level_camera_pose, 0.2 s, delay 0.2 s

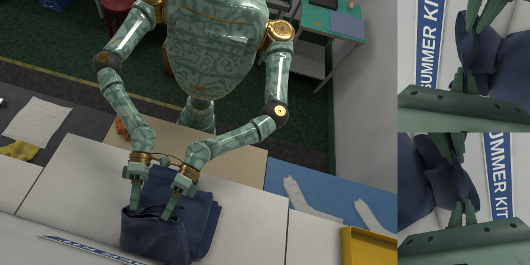R -120 682 99, -5 18 -98, -1 -98 -18, 9. L -25 678 74, -45 19 -87, 9 98 17, 6. Base. Camera 1198, 9 89 46, 99 -10 0
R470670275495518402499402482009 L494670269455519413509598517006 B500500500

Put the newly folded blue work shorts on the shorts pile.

R472678281495524403497403476006 L495677275456526414511597523004
